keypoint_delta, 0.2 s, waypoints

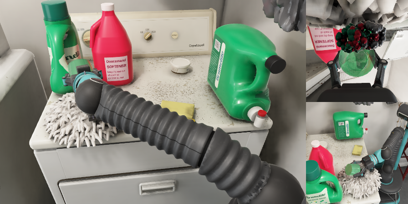R -220 327 614, -39 25 89, -92 0 -40, 72. Camera 446, 0 57 82, 100 0 0

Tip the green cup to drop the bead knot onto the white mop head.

R501498502494503495510497505
